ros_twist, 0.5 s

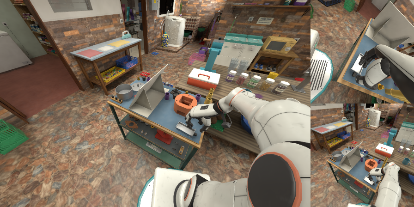R 404 -45 101, -7 -13 -99, 46 88 -14, 44, tips 21 34 176, 34 99 178, 9 99 178, -14 57 94, -30 56 85. Base. Camera 21 166 666, 70 9 -70, 13 -99 0

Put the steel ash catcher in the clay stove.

twist: {linear: {x: -0.008, y: -0.005, z: -0.029}, angular: {x: 0.00, y: 0.00, z: -0.02}}
gripper: {position: 0.044}
thumb: {thumb_x: 0.000, thumb_y: 0.000, thumb_z: 0.000}
index: {index_x: 0.000, index_y: 0.000, index_z: 0.000}
middle: {middle_x: 0.000, middle_y: 0.000, middle_z: 0.000}
ring: {ring_x: 0.000, ring_y: 0.000, ring_z: 0.000}
little: {little_x: 0.000, little_y: 0.000, little_z: 0.000}
cmd_vel: {linear: {x: 0.000, y: 0.000}, angular: {z: 0.000}}
